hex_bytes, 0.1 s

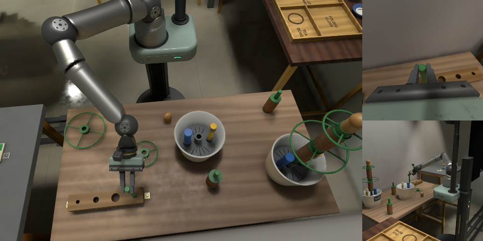R -175 797 134, -1 56 -83, -100 0 1, 18. Camera 980, 1 89 45, 100 -1 0

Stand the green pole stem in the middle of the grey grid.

8268007E7800800800FFF
